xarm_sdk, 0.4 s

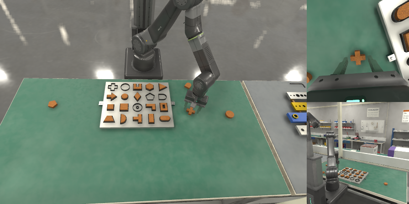R 454 259 30, 0 0 -100, -41 -91 0, 63. Base. Camera 1004 -47 853, -59 9 -80, 6 100 7
arm.set_servo_cartesian([453.8, 259.2, 29.9, 179.8, -0.1, -24.1])
arm.set_gripper_position(483)
base.move(0.0, 0.0, 0.0)

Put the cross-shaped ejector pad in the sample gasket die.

arm.set_servo_cartesian([453.2, 259.6, 19.7, 179.9, -0.2, -24.1])
